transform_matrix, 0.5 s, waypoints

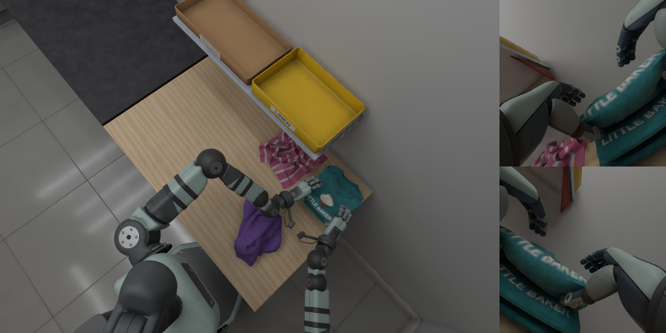R 654 -116 907, 65 33 -68, 72 3 70, 66, tips 13 0 105, 17 78 105, 3 78 105, -10 79 102. L 649 -1 904, 69 -23 -68, -71 -4 -70, 66, tips 12 0 105, 18 -78 105, 3 -79 106, -11 -79 102. Base. Camera 242 -19 1963, 24 22 -95, 78 -62 6
right matrix: -0.253 0.716 0.651 0.654 0.943 0.032 0.331 -0.116 0.216 0.698 -0.683 0.907; gripper: 0.066; thumb: 0.013 0.000 0.105; index: 0.017 0.078 0.105; middle: 0.003 0.078 0.105; ring: -0.010 0.079 0.102
left matrix: -0.134 -0.709 0.692 0.649 -0.971 -0.045 -0.234 -0.001 0.197 -0.704 -0.683 0.904; gripper: 0.066; thumb: 0.012 0.000 0.105; index: 0.018 -0.078 0.105; middle: 0.003 -0.079 0.106; ring: -0.011 -0.079 0.102
base: 0.000 0.000 0.000

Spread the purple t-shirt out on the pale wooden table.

right matrix: -0.242 0.747 0.619 0.580 0.945 0.037 0.324 -0.122 0.219 0.664 -0.715 0.922; gripper: 0.069; thumb: 0.013 -0.001 0.105; index: 0.017 0.080 0.105; middle: 0.003 0.080 0.105; ring: -0.010 0.081 0.102
left matrix: -0.125 -0.737 0.664 0.575 -0.972 -0.042 -0.230 -0.006 0.198 -0.674 -0.712 0.921; gripper: 0.070; thumb: 0.012 0.002 0.105; index: 0.018 -0.080 0.105; middle: 0.003 -0.081 0.106; ring: -0.011 -0.081 0.102
